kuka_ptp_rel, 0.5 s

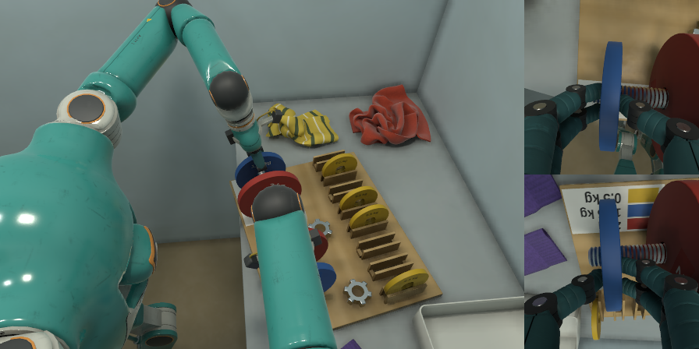R joints 117 54 -76 118 87 -84 -9, 459 -46 143, 24 5 -97, -18 98 1, 8, tips 0 -13 145, 12 13 147, -12 13 146. L joints 102 88 -65 138 -91 88 -4, 407 248 138, 24 9 -97, 20 -98 -4, 8, tips 0 12 144, 12 -13 146, -12 -13 146. Torso joints 407. Base. Camera 349 -384 826, 7 65 -76, 99 -12 -1

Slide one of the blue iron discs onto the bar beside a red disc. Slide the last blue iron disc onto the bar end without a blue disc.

R: PTP_REL {A1 0.50, A2 -1.09, A3 -0.68, A4 -0.56, A5 -0.02, A6 0.38, A7 0.61}
R: GRIP(0.0)
L: PTP_REL {A1 0.34, A2 -0.27, A3 -0.61, A4 -0.12, A5 -0.12, A6 -0.15, A7 0.17}
L: GRIP(0.0)
